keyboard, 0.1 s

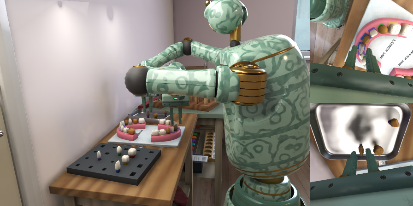R -56 368 1262, 0 100 0, 97 0 -25, 22. L 74 362 1036, 0 100 1, -100 0 5, 22. Base. Camera 432, -1 26 97, 100 5 0

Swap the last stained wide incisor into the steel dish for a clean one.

R> d4 r7 s7 e1 z4 L> a7 r5 s9 z8
